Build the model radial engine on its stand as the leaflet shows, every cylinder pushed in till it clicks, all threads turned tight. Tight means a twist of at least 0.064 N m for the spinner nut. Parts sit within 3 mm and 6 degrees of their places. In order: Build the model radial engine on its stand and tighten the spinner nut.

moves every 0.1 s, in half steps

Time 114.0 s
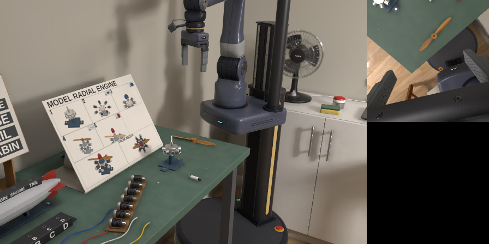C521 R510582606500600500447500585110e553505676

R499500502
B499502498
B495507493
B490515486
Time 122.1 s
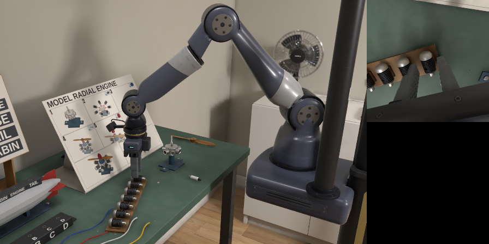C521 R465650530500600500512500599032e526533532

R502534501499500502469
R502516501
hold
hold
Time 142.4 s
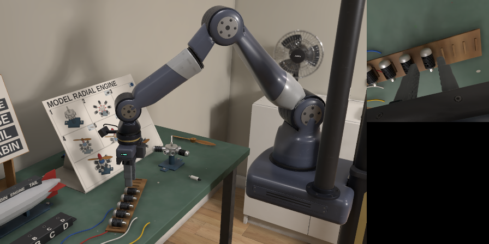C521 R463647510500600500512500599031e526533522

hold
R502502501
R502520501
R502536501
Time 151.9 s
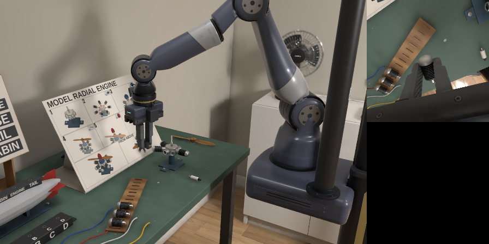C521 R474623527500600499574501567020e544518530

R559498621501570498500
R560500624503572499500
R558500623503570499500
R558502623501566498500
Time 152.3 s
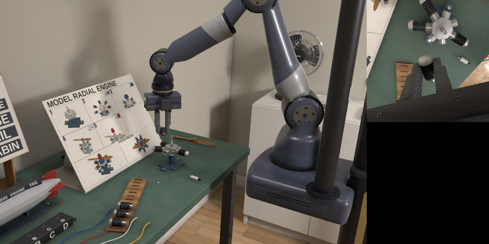C521 R486623553500600499598500521020e552514540

R557512620500564500500
R557530616502560501500
R547556594503552499500
R532576568503542499500
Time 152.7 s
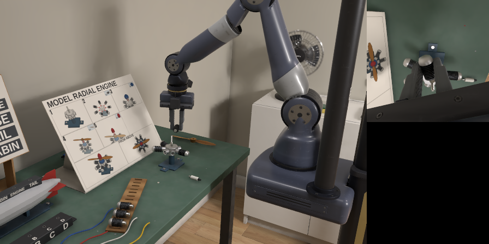C521 R497632576500600499598500478020e554514550

R516580538503528499500
R504568511500516500500
R499544493
R497518488
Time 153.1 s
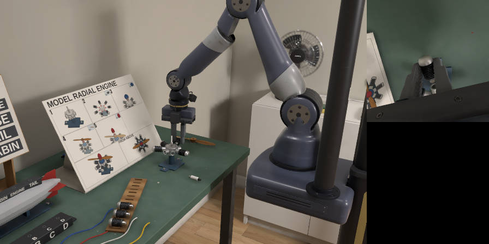C521 R498644578500600499595500468020e546519555

R499504491
R502500496
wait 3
R500498500
hold
hold
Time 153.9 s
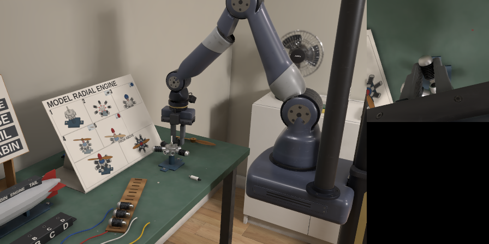C521 R498644577500600499595500468020e546520555

hold
R500500496
R498500490
R498500488502500501500
R499498491
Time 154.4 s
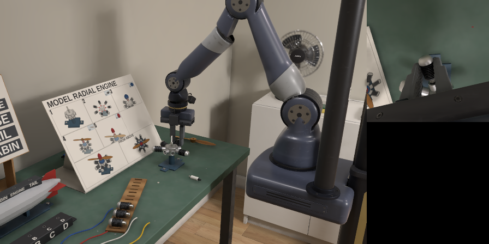C521 R497645575500600500595500468020e545520554

R498498488
R497498486
R497498486
R497498486
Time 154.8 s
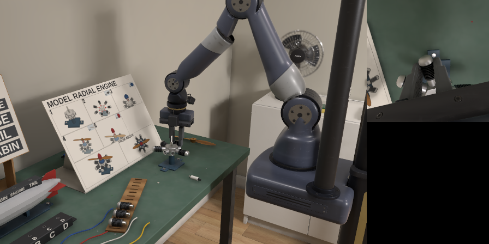C521 R496645573500600501595500468020e545519553

R496500483
R495500481
hold
hold
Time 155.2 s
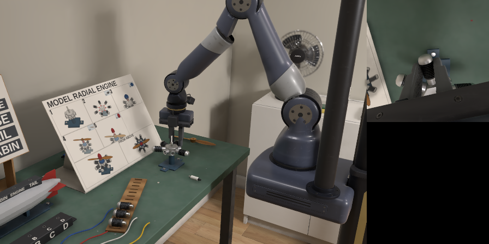C521 R496645572500600502595500468020e545519552

R499500491
R501500498
R503498503
R504498506
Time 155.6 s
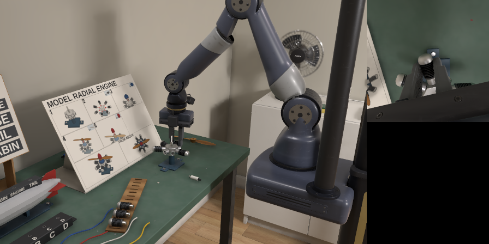C521 R496645572500600501595500468020e545519552

R504500506497500501500
hold
hold
R504500506500500500510
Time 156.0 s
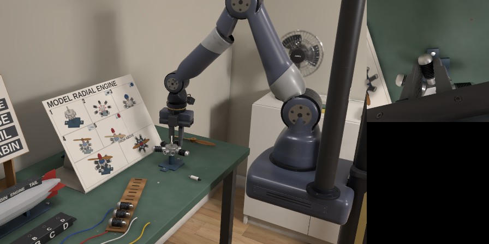C521 R496645572500600500595500468020e545519553

R504500506500500500508
hold
hold
R502490501
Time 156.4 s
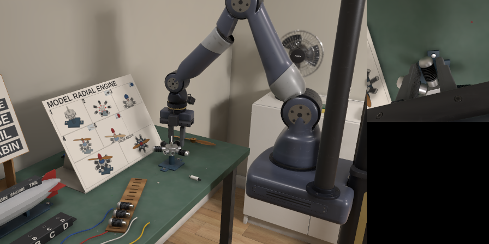C521 R497645573500600500595500468028e545520553

R502478501
R499458497502496501503
R498432490500486500500
R488420467500474500500
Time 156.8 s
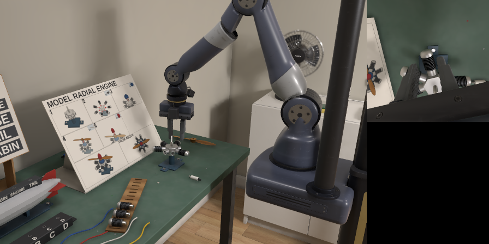C521 R496636572500600500596500472031e551516551

R474426434500462500500
R463446410500452500500
R454466395500444500500
R452486390498440499500
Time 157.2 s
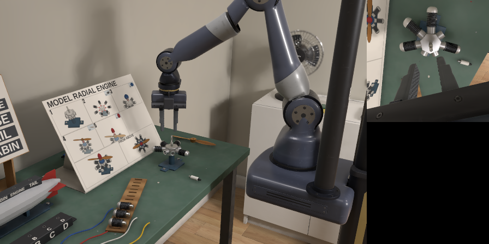C521 R488623555500600501600500506031e554513542

R451496385498438499500
R451500385500436500500
R452500384500432500500
R451502385497432501500
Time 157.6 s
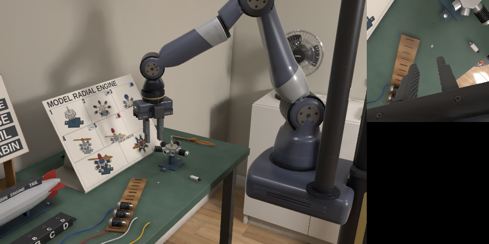C521 R479623533500600501588499547031e547516532

R452502388497434501500
R452506388498436499500
R452514388498438499500
R457536399499442502500
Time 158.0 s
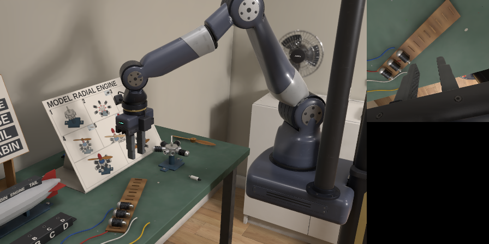C521 R468624508500600501555499583031e538524521

R464562413499446502500
R475580437497454501500
R486584468497466501500
R494570489499478502500
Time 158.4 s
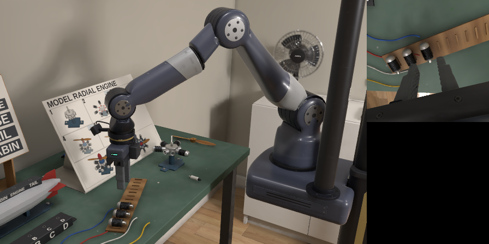C521 R460638491500600500520500598031e527535513

R499546497500488500500
R502524501
hold
hold
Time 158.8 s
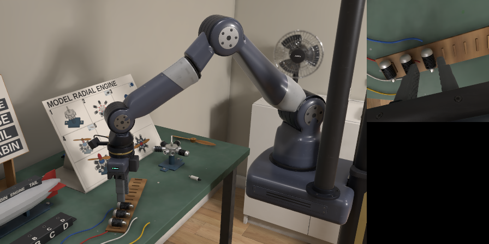C521 R460647490500600500512500599031e525538511

hold
hold
R502518501
R502538501499500502500
R502540501
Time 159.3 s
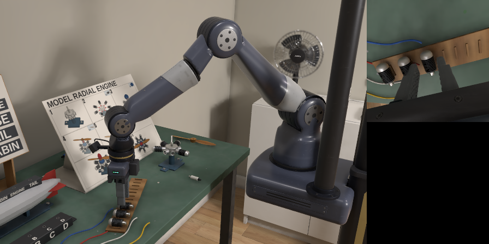C521 R460651490500600500513500599031e523540511

R502528501500500500469
R501514503
hold
hold
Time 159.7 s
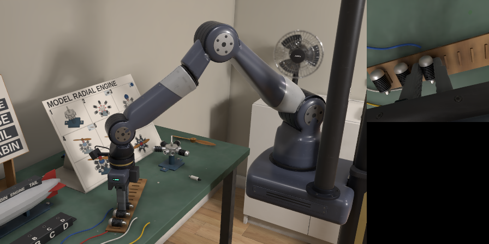C521 R460655490500600500513500599020e522542511

R502496501
R502484501
R504466502500498500500
R506438511500490500500
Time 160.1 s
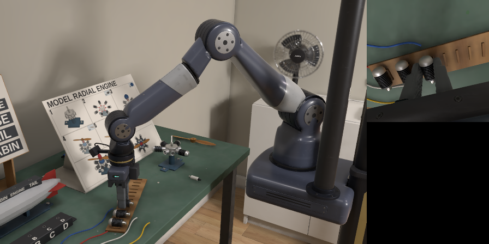C521 R460652490500600500512500599020e523540511

R512416529500478500500
R524420565500464500500
R536438598500454500500
R541464618500446500500
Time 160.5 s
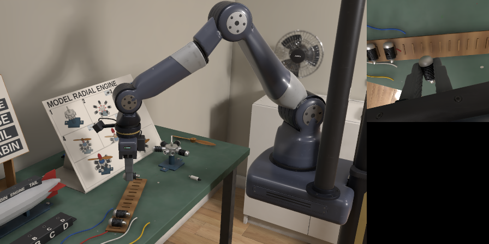C521 R463638500500600500492500600020e532528520

R544484626500442500500
R544498630501442498500
R544502630502444501500
R542510620502450501500
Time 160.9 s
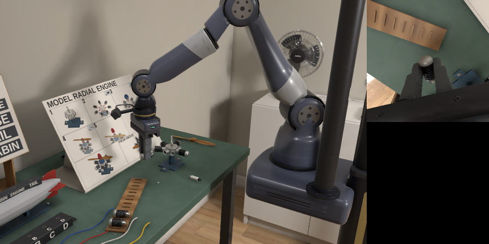C521 R473635531500600499447500585020e539521533

R538520608503458499500
R528538577503472499500
R519548543502486501500
R513536521500494500500
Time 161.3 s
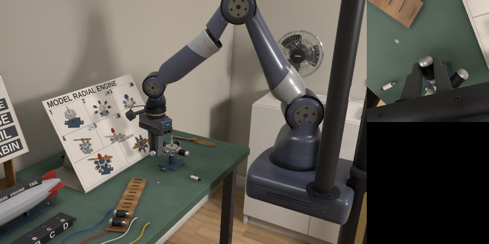C521 R480642548500600500429500571020e538522541

R512516514
R508504508
hold
hold
R504498502
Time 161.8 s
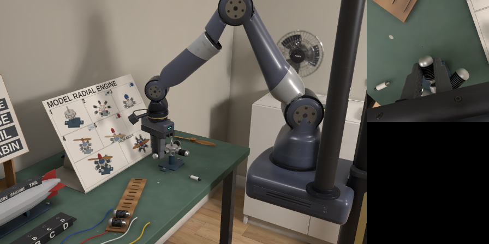C521 R481644550500600500429500570020e537523542

R505498504
R506498507
R508500508
R511500509
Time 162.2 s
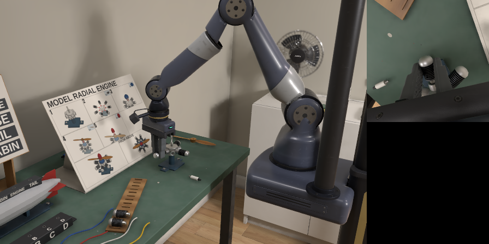C521 R482644551500600500429500570020e537523542

R512498512
R514498513
R512498512
R514498513
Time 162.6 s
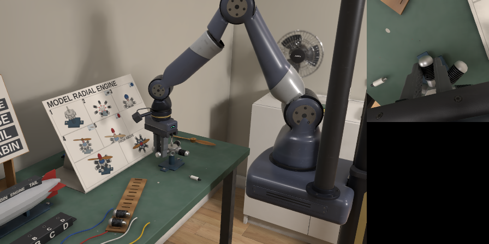C521 R483644552499600499429500570020e539522543

R516498513503500499500
R516498513
R514498513
R510498507
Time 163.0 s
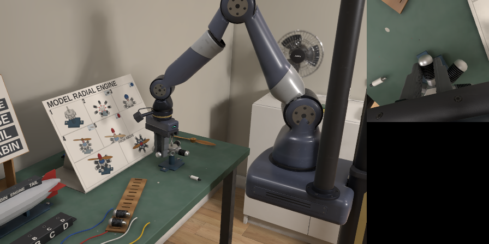C521 R484644553498600499429499570020e539521544

R504498502
R499498497
R497498497
R495498496
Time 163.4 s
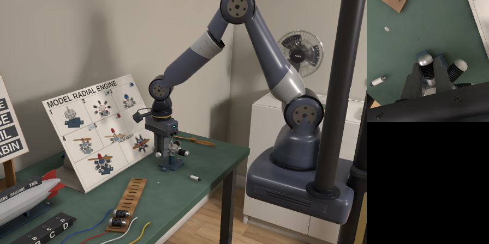C521 R484645553500600500429500570020e539522543

hold
hold
R497498497500500500510
R497498497500500500508
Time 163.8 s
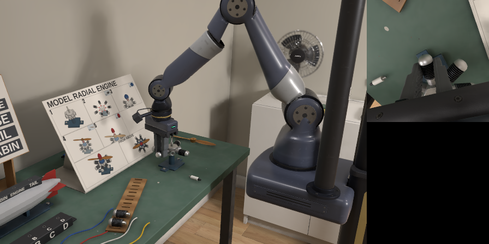C521 R484644553500600500429500570025e538522543

hold
hold
R503492499
R503480499
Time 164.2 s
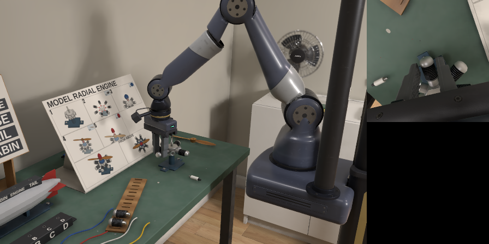C521 R483643552500600500429500570028e539522543

R498466488499504502503
R489454469499510502500
R480458439500518500500
R473474412500528500500
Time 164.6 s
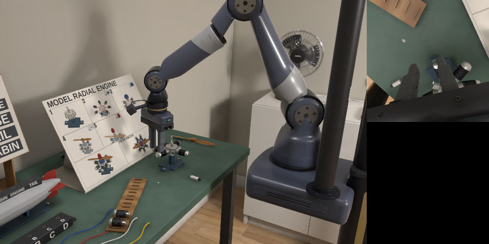C521 R480635542499600500436499577031e542519539

R465488394500536500500
R464496387498540499500
R464498387498542499500
R462498386500546500500
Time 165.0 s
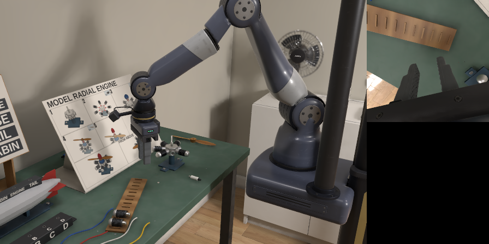C521 R471634518500600501463499593031e538522528

R462500386499546502500
R464500387497544501500
R465506389497542501500
R465516394499540502500
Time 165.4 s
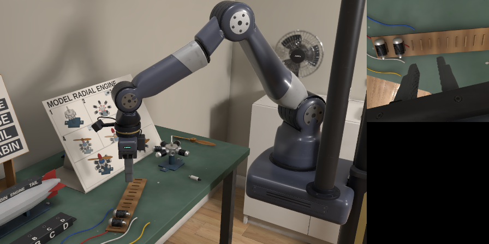C521 R463635493500600500495500600031e532530516

R471532411500534500500
R479548437498526499500
R487550464497516501500
R496536485499508502500
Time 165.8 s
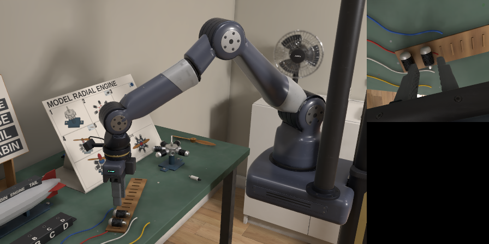C521 R458645480500600500512500599031e525540507

R501520498
hold
R501500503
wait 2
R502518501
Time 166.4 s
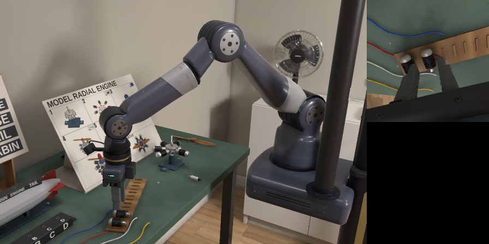C521 R458647480500600500513500599031e524541506

R501538503
R501540503
R502528501500500500469
R502514501
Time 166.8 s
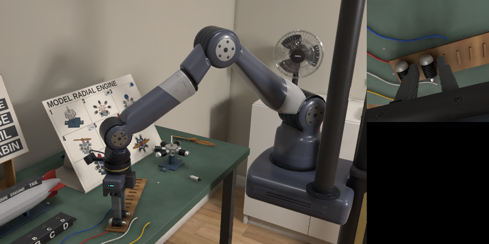C521 R458655480500600501513499599030e521545505

R502504501
hold
R502496501
R502486501
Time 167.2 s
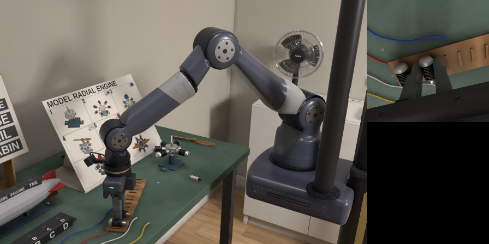C521 R458655480500600501513499599020e521546505

R503468503499502502500
R508444508499514502500
R514424519498530499500
R528422547499550497500
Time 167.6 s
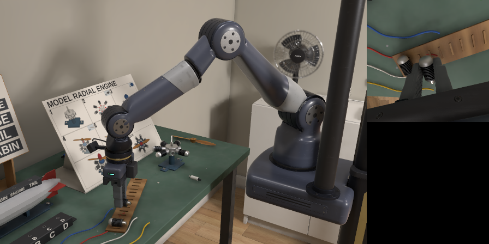C521 R459644482499600500524500597020e526539508

R546432576501566498500
R557456594500578500500
R561478600500586500500
R561492602501588498500
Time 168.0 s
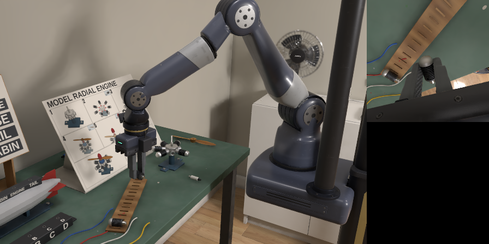C521 R470635501499600499572501569020e536525519

R559498600501590498500
R560500598500590500500
R560500598502590501500
R558498599503592499500
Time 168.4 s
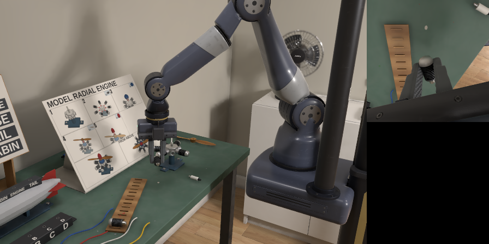C521 R482634520499600499599501516020e545518529

R557498596501590498500
R559498600500590500500
R562500603500588500500
R563502606501586498500
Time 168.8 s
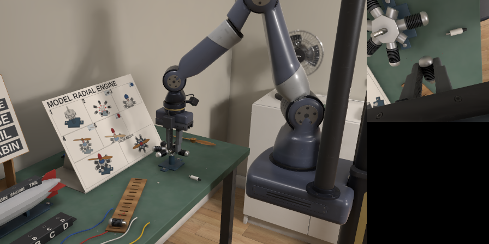C521 R496634544499600499582500443020e553513538

R562506605501580498500
R558514599503570499500
R551524585503558499500
R529538554502538501500
